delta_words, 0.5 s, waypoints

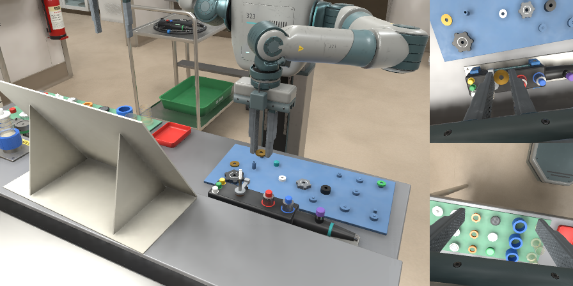R -364 389 1414, 0 100 0, 89 0 -45, 128. L 105 503 800, 0 100 -2, 88 -1 -47, 27. Base. Camera 1520, -1 52 86, 100 1 0

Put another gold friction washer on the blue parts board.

R right 0 tipaway 0 L right 50 down 112 away 35 tipaway 1 close 26 B500501500
